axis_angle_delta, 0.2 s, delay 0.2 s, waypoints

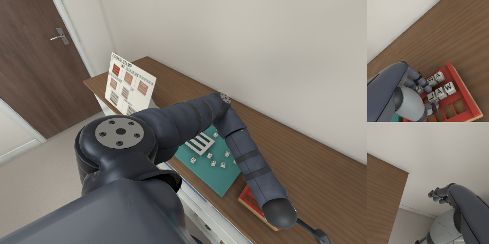R 486 -199 471, 0 0 -100, 100 0 0, 96, tips 15 -12 123, 21 106 124, 4 106 125, -13 107 122, -28 104 102. L 445 50 49, 4 1 -100, -95 -32 -4, 11, tips 16 -28 124, 16 -64 126, 7 -45 63, -10 -43 56, -22 -42 51. Base. Head 59 47. Camera 92 68 651, 35 58 -73, 85 -52 0

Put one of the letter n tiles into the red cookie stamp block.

right position: 0.0 0.1 0.0
left position: 0.0 0.0 1.5; rotation: 0.01 0.04 -1.00 0.5; gripper: 1.2; thumb: -0.1 0.0 0.0; index: 0.0 -0.1 0.0; middle: 0.0 0.1 0.2; ring: 0.0 0.1 0.2; little: 0.0 0.1 0.1
base: 0.0 0.0 0.0
head: -0.1 0.0
